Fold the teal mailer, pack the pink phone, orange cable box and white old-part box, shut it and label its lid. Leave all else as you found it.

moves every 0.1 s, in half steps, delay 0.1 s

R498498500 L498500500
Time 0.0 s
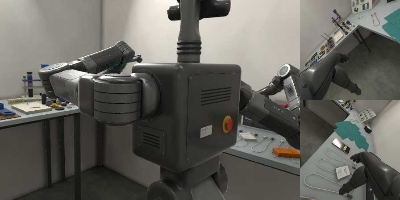C511 R634563519501600500431500572096t515488623i521606624m504606625r487607622l472604602e641561445 L462549513500600500569500428096t515512623i521394624m504394625r487393622l472396602e431525436

R498492500 L498492500e510510507
R498478500e502484502 L498476500e522522509
R498462498e504470504 L498460498e531524512
R496454498e504464504 L498456498e537518512
R496458500e502466504 L496466500e539518510
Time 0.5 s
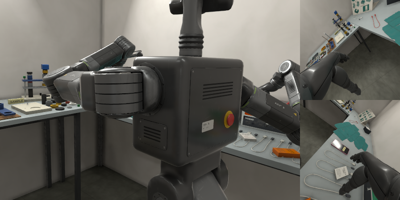C511 R634558519500600500431500572096t515488623i521606624m504606625r487607622l472604602e641558445 L462543513500600500569500428096t515512623i521394624m504394625r487393622l472396602e435528437

R496472502e502476506 L496480502e539526510
R496490502 Le531530510
hold
hold
hold
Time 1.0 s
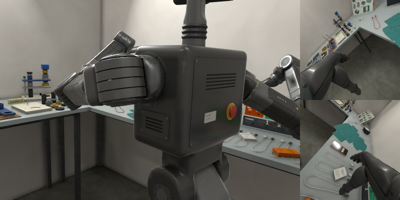C511 R634553519500600500431500572096t515488623i521606624m504606625r487607622l472604602e641553446 L462540513500600500569500428096t515512623i521394624m504394625r487393622l472396602e443534439

B501500499
B503502495
B506505489
B509508482
L492500500 B513510476
B517512470
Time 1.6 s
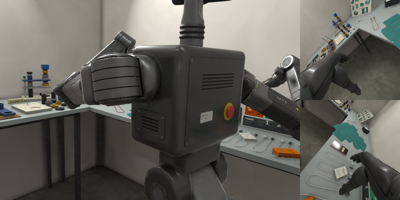C511 R635553517500600500432500574096t515488623i521606624m504606625r487607622l472604602e640553443 L463540515499600500568500426096t515512623i521394624m504394625r487393622l472396602e440534442

B520515464
B523517458
B527519452
B530521447
B532523443
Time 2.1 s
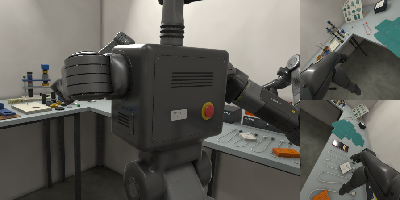C511 R635553503500600500444500583096t515488623i521606624m504606625r487607622l472604602e630553430 L465540527500600500556500417096t515512623i521394624m504394625r487393622l472396602e432534458

B534524439
B537526435
B540528429
B542528427
B543529424
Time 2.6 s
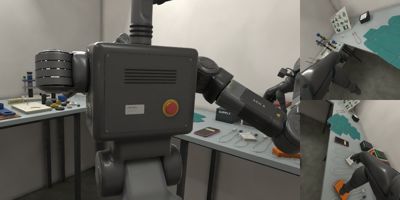C511 R633553484500600500463500593096t515488623i521606624m504606625r487607622l472604602e609553412 L471540543500600500537500407096t515512623i521394624m504394625r487393622l472396602e424534486

B545531420
B547532418
B548532417
B548532415
B548532416
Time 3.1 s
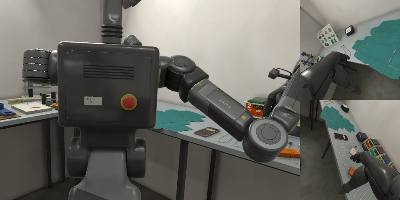C511 R620553457500600500495500600096t515488623i521606624m504606625r487607622l472604602e578553397 L487540566500600500505500400096t515512623i521394624m504394625r487393622l472396602e424534523

B549532415
B549532415
B549533414
B548532416
B546531419
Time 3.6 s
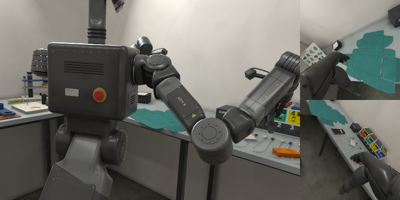C511 R604553438500600500524500597096t515488623i521606624m504606625r487607622l472604602e542553393 L507540580500600500476500403096t515512623i521394624m504394625r487393622l472396602e436534561

B545531420
B543529424
B542528427
B540527430
B538527433
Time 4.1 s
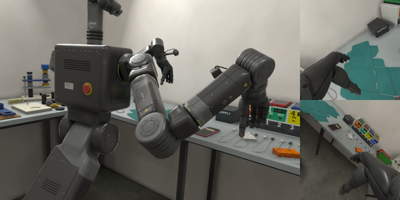C511 R578553423500600500554500584096t515488623i521606624m504606625r487607622l472604602e509553398 L533540589500600500446500416096t515512623i521394624m504394625r487393622l472396602e456534590

B535525437
B532523442
B530521447
B527519452
B524517457
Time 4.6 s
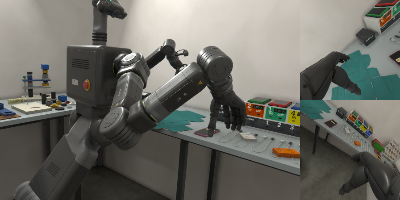C511 R558553417500600500572500569096t515488623i521606624m504606625r487607622l472604602e485553410 L552540589500600500428500431096t515512623i521394624m504394625r487393622l472396602e478534609

B520515463
B517513469
B514511474
B510508481
B507505487
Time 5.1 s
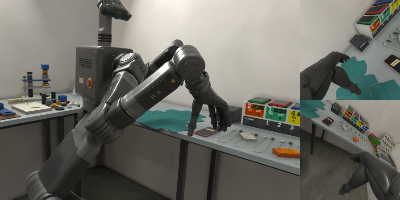C511 R546553416500600500581500559096t515488623i521606624m504606625r487607622l472604602e472553419 L563540588500600500419500441096t515512623i521394624m504394625r487393622l472396602e493534617

hold
hold
hold
hold
hold
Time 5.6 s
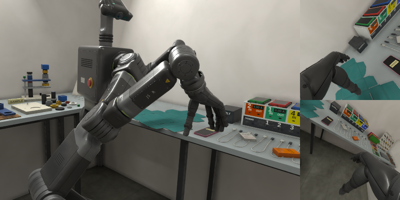C511 R544553416500600500582500557096t515488623i521606624m504606625r487607622l472604602e471553420 L565540587500600500418500443096t515512623i521394624m504394625r487393622l472396602e495534618

hold
hold
hold
hold
hold
Li499500500m500508500r500503501
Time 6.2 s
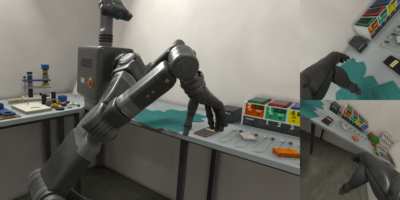C511 R544553416500600500582500557096t515488623i521606624m504606625r487607622l472604602e470553420 L565540587500600500418500443096t515512623i521394624m504394625r487393622l472396602e495534618

Li497500500m500530494r500525500l501510505
Li495500500m501553474r501555484l504540505
Li495500500m502551453r502559458l507562483
Lm502530457r502538446l506552457
Lr502513462l503525456
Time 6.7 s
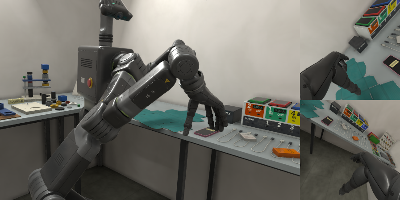C511 R544553416500600500582500557096t515488623i521606624m504606625r487607622l472604602e470553420 L565540587500600500418500443073t515512623i516395624m505453590r489455594l477450598e495534618

Ll500503473
Lr500500496l500500493
Lm500500499l501500498
Ll501500498
L481508517500506500500l501500498e484504527
L444522537500520498500l500499499e451508579
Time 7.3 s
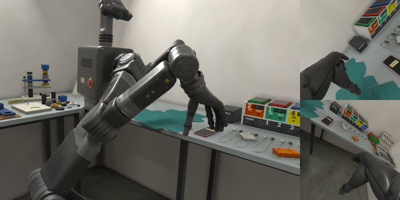C511 R544553416500600500582500557096t515488623i521606624m504606625r487607622l472604602e470553420 L565540587500600500418500443072t515512623i515395624m506456574r490460567l479462561e495534618

L415534555500530496500l500499499e419508618
L404538561500534498500e401498623
L402538561500534498500e390500610
L405536557498534498500e385516588
L407540555498532500500e378532571
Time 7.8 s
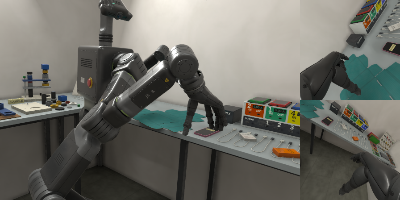C511 R544553416500600500582500557096t515488623i521606624m504606625r487607622l472604602e470553420 L548547598503600501408503461072t515512623i515395624m506456574r490460566l479461560e474535644

L407538557500532500500e368530561
L409542557500534498500e361536544
L413552555500534498500
L425570546500532498500
L442586535500532498500
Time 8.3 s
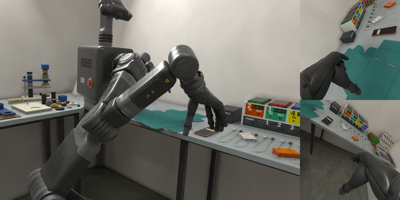C511 R544553416500600500582500557096t515488623i521606624m504606625r487607622l472604602e471553420 L521559613505600500400505493072t515512623i515395624m506456574r490460566l479461560e439544658

L463596520500532498500
L483592509500528498500
L498576502500522498500
L502550500498514498500
L502522500
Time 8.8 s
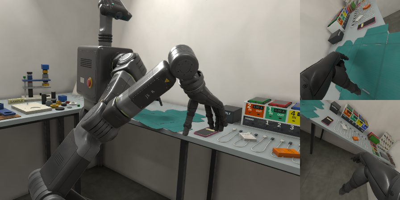C511 R544553416500600500582500557096t515488623i521606624m504606625r487607622l472604602e471553420 L512581617507600499402507519072t515512623i515395624m506456574r490460566l479461560e417549658

L500508502500502500500
hold
hold
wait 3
L502498504
hold
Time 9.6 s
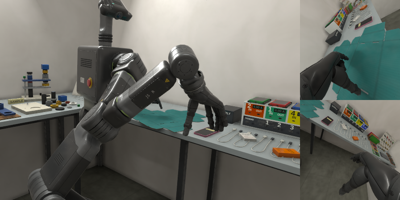C511 R544553416500600500582500557096t515488623i521606624m504606625r487607622l472604602e471553420 L513584617508600498403508522072t515512623i515395624m506456574r490460566l479461560e416549657

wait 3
R502498504
R504502506
R507506510502500500500
R511512517504500502500
R517518523506498502500
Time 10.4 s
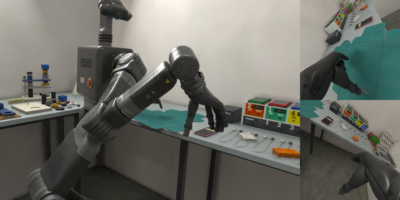C511 R545554417500600500582500557096t515488623i521606624m504606625r487607622l472604602e471553420 L513584617508600498403508522072t515512623i515395624m506456574r490460566l479461560e416549657

R522522529508498504500e518520507
R526526536510498505500e524526509
R530528544510498505500e523526511
R533532550510498505500e523528513
R537534558512496505500e529530516
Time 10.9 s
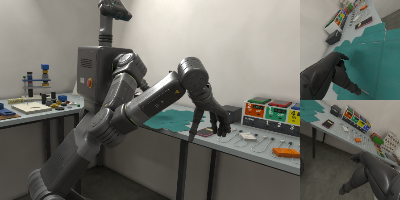C511 R550561425496600508581499558096t515488623i521606624m504606625r487607622l472604602e475558422 L513584617508600498403508522072t515512623i515395624m506456574r490460566l479461560e416549657

R540534566514496505500e533532518
R544534577514494505500e537532520
R543532585514494505500e541532524
R545530593514492505500e545534527
R544526601512492505500e547532527
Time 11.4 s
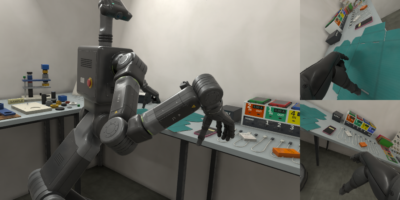C511 R560570443491598519579495562096t515488623i521606624m504606625r487607622l472604602e485566427 L513584617508600498403508522072t515512623i515395624m506456574r490460566l479461560e416549657

R544522611512490505500e550532531
R541514617512490505500e554530533
R539508622512488503500e558526535
R533504630512488503500e560524537
R528496634510486503500e562520540
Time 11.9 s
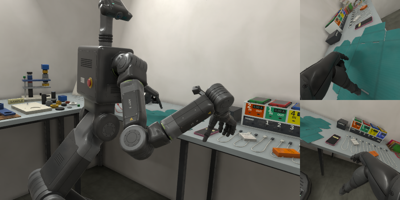C511 R571575472484595528573492568096t515488623i521606624m504606625r487607622l472604602e499574435 L513584617508600498403508522072t515512623i515395624m506456574r490460566l479461560e416549657

R522490635510486501500e564516542
R516482639508484498500e566510544
R506478639506484498500e566506544
R498472638506484496500e568500546
R490470634504484496500e566496546
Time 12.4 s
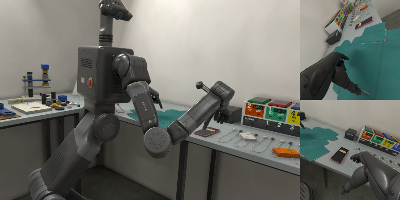C511 R576573507479592532563488577096t515488623i521606624m504606625r487607622l472604602e516577445 L513584617508600498403508522072t515512623i515395624m506456574r490460566l479461560e416549657

R483466629502484494500e566490546
R475464621502486494500e562484544
R467466614502486494500e560480541
R460468608500486492500e560476539
R456470600499486490500e558472537
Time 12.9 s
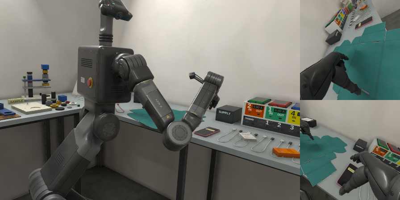C511 R572566536478593531552485584096t515488623i521606624m504606625r487607622l472604602e534573457 L513584617508600498403508522072t515512623i515395624m506456574r490460566l479461560e416549657

R453472589499486490500e554466537
R451476579499486490500e550462533
R450482569497488490500e546460529
R451488559497490490500e543458526
R451492551497490490500e541456524
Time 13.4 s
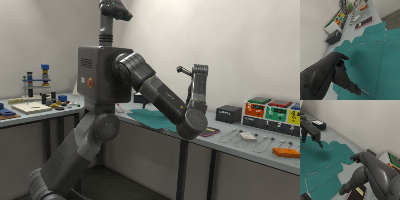C511 R560559562483595525538483591096t515488623i521606624m504606625r487607622l472604602e548564466 L513584618508600498403508522072t515512623i515395624m506456574r490460566l479461560e416549657

R453496543496492492500e537456520
R456500536494494492500e533454520
R460504528494494492500e529454516
R465508520495494490500e527454514
R469510514494496492500e523456511
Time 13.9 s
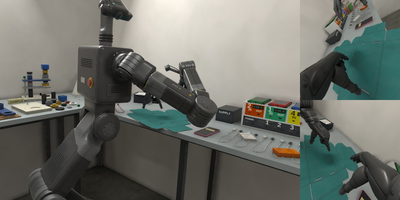C511 R548559573490598519530485594096t515488623i521606624m504606625r487607622l472604602e557552472 L513584618508600498403508522072t515512623i515395624m506456574r490460566l479461560e416549657

R473510511494496492500e520458509
R476510507494496494500e518458507
R480512501494498494500e516462505
R484512499494498494500e514464503
R486512497496498494500e510466505
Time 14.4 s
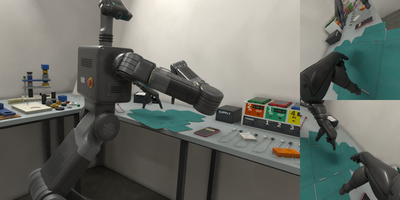C511 R542562575496599513526488596096t515488623i521606624m504606625r487607622l472604602e563541474 L513584618508600498403508522072t515512623i515395624m506456574r490460566l479461560e416549657

R488512495496500496500e510468501
R492512494496500496500e506474502
R494510494496500498500e504476504
R494508496496500498500e506480498
R496506496e504482500
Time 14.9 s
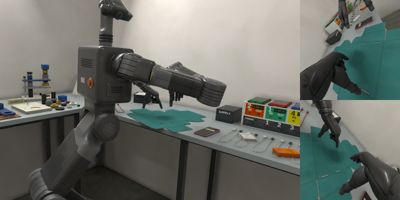C511 R540566574500600509525491596096t515488623i521606624m504606625r487607622l472604602e565533475 L513584618508600498403508522072t515512623i515395624m506456574r490460566l479461560e416549657

R496504496498500498500e504486498
R498502496e502490500
R498500496
hold
hold
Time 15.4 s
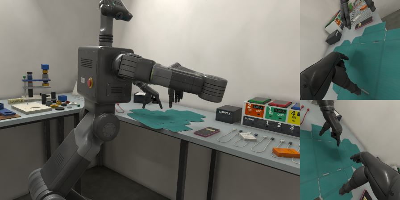C511 R539567573502600508525492596096t515488623i521606624m504606625r487607622l472604602e566530475 L513584618508600498403508522072t515512623i515395624m506456574r490460566l479461560e416549657

R500500500
hold
hold
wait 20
R487508519
R474518541
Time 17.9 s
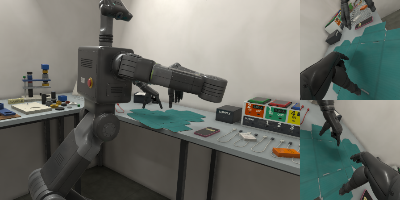C511 R539568573502600508525492596096t515488623i521606624m504606625r487607622l472604602e566530475 L513584618508600498403508522072t515512623i515395624m506456574r490460566l479461560e416549657

R467526552
R469528550
R471532544500500498500
R474538539
R480548527
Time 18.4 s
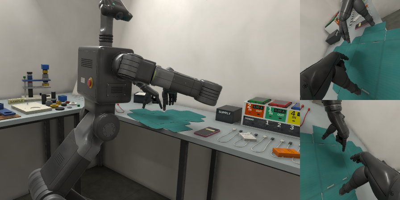C511 R531575586502600507525492597096t515488623i521606624m504606625r487607622l472604602e566537490 L513584618508600498403508522072t515512623i515395624m506456574r490460566l479461560e416549658

R489558515500500500500e489530515 L500502498
R496564506e490530497 L498528498
R498564500e488532493 L498552496
R500554496 L498550496
R500536498 L498532496
